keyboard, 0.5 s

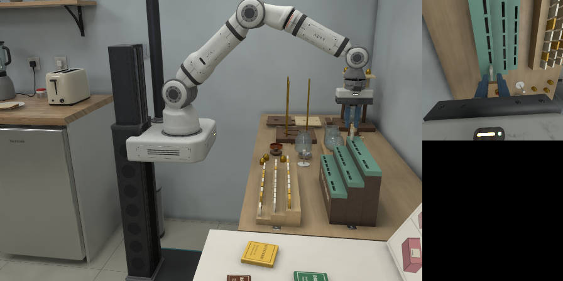R 467 353 1225, 1 100 0, -98 1 18, 18. Base. Camera 577, -1 31 95, 100 3 0

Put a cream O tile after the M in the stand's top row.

> a90 f12 w15 z4
